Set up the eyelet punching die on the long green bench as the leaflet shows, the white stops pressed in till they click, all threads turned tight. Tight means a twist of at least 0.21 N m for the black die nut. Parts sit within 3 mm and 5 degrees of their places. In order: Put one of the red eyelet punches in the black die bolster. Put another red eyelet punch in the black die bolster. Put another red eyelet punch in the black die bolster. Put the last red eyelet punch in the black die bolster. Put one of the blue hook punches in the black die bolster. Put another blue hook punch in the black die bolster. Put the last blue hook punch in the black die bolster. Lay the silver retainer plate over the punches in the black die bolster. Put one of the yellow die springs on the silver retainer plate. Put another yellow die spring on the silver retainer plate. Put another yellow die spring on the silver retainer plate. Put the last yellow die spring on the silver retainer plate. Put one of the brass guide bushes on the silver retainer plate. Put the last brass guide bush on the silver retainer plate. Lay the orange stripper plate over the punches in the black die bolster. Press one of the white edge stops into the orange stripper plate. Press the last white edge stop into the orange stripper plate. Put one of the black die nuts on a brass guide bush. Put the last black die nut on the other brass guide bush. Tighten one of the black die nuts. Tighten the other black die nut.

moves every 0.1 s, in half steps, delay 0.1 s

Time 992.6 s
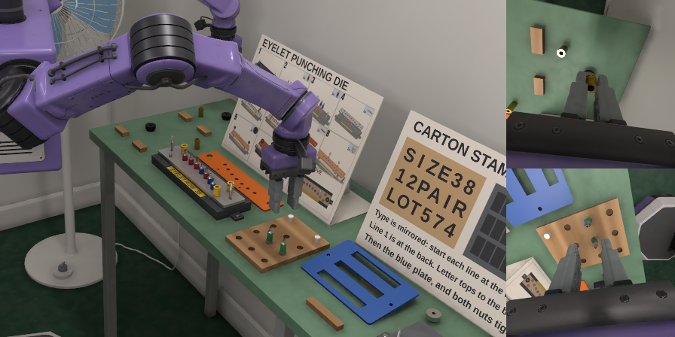C529 R530699565500600500411500455030e475604516 L491704723501600500581499559015e421607704

L461498376
L460500374e487450463
L460502374
L460500374
L461500376
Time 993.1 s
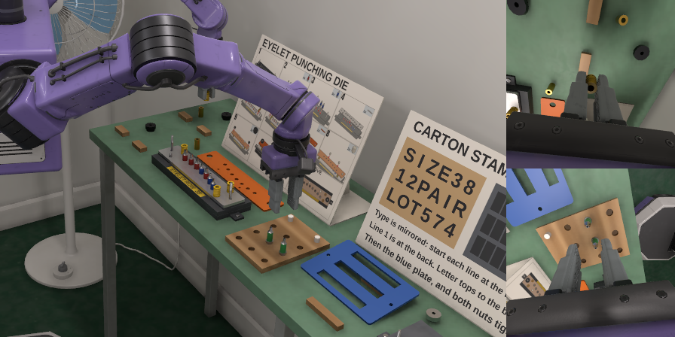C529 R530699565500600500411500455030e474604516 L483704696500600500581500559015e418595695

L461500376
L461502376
L461502376
L461500376
L459500377
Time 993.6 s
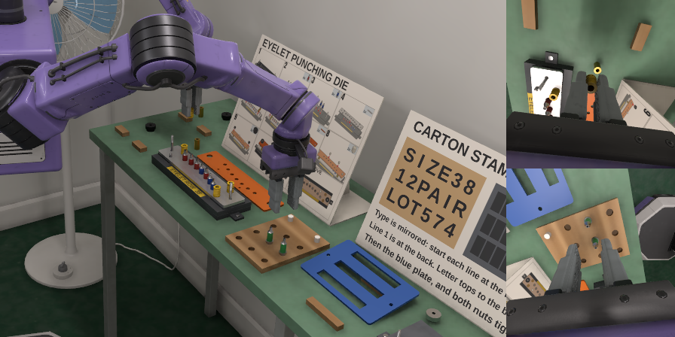C529 R530699565500600500411500455030e474604516 L475704670500600500581500559015e420587681

L461502380
L465506390
L472514414
L483522447
L492524476
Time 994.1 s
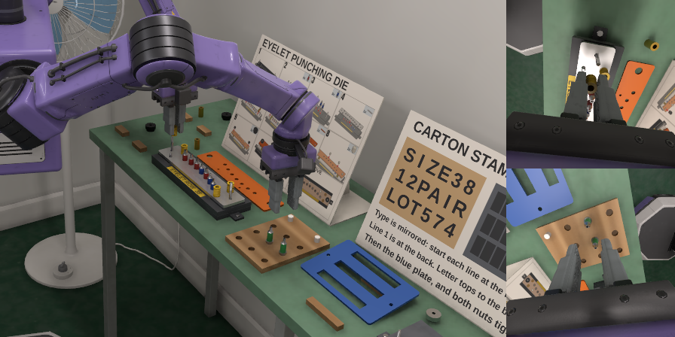C529 R530699565500600500411500455030e474604516 L468705649500600501581500559015e421583669

hold
hold
L500500500
hold
hold
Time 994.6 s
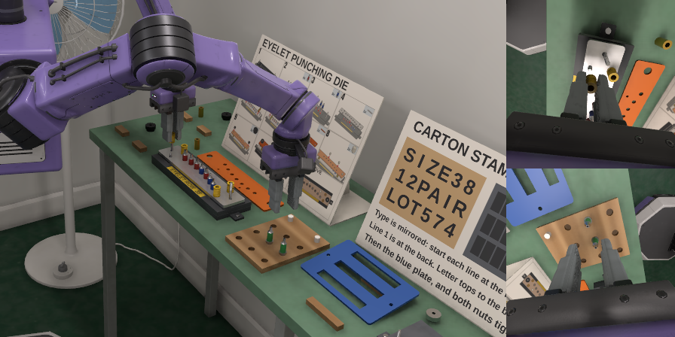C529 R530699565500600500411500455030e474604516 L468708647500600500581500559015e423584667

L500510500
L498522501
L498534501
L500538500
L500534500
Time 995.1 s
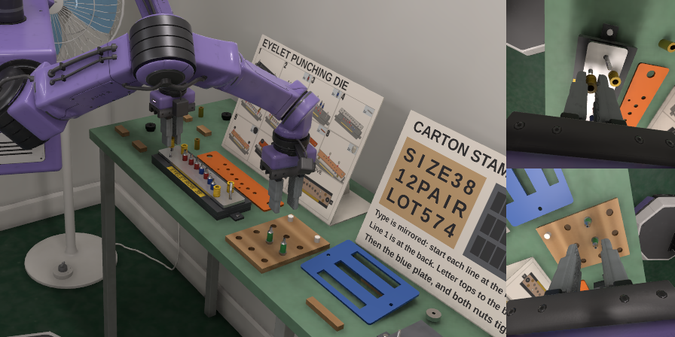C529 R530699565500600500411500455030e474604516 L467713647500600500581500559015e427587666

L500530500
L500524500
L500520500
L500512500
hold
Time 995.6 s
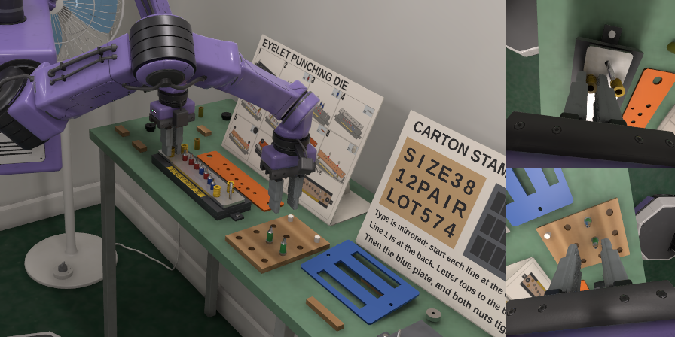C529 R530699565500600500411500455030e474604516 L468718647500600500581500559015e431590664

hold
L498502501500500500510
L498502501500500500507
hold
hold
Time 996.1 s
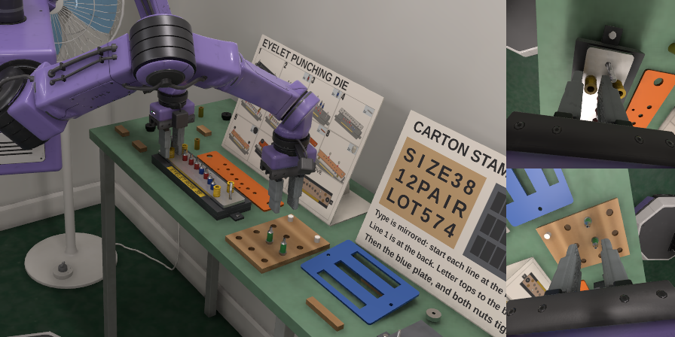C529 R530699565500600500411500455030e474604516 L468718648500600500581500559022e431590664

L499496498
L500486500
L500472500
L501444502
L501420506
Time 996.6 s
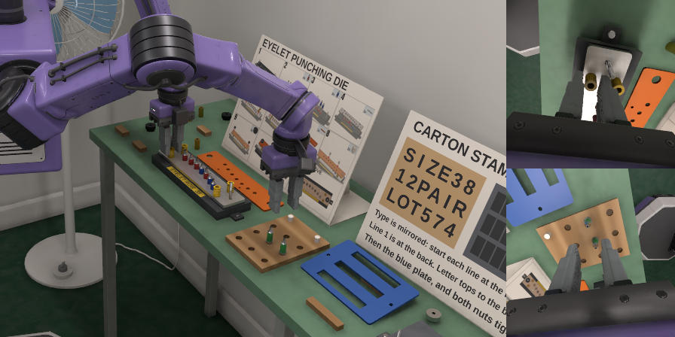C529 R530699565500600500411500455030e474604516 L468714648500600500581500559022e428587665

L507414534e437466551
L512428568
L518456602
L523482620501500502508
L525496628
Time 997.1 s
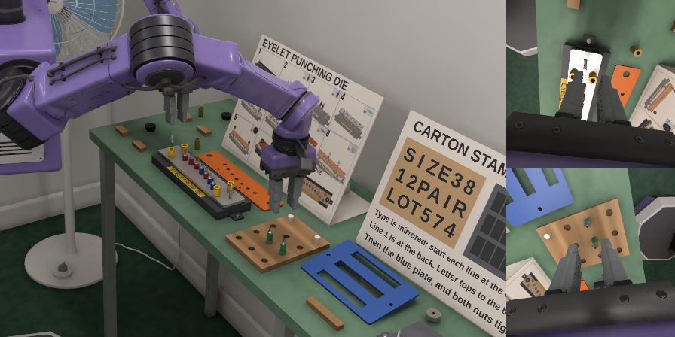C529 R530699565500600500411500455030e474604516 L470700662500600499581500559030e416583678

L523502629
L523500629
L523500629
L524500631
L524502631
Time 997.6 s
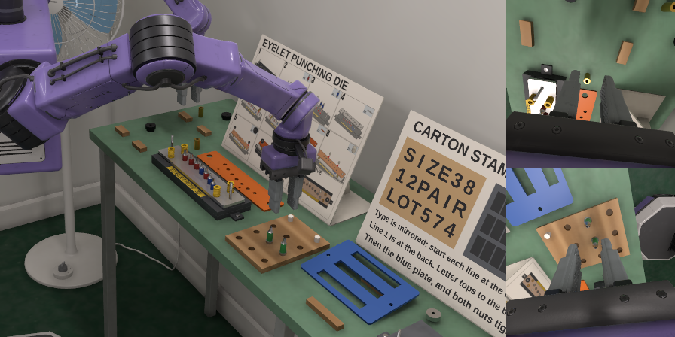C529 R530699565500600500411500455030e474604516 L475700690500600500581501558030e413589693

L523500629502502499500
L522504627
L523520620e504554552
L520544608
L516572575
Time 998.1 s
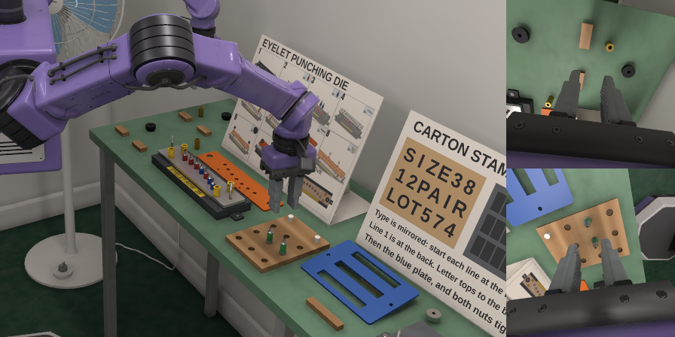C529 R530699565500600500411500455030e474604516 L480702714500600500582500558030e412597702

L509586541
L506578513
L503556501
L501530497
hold
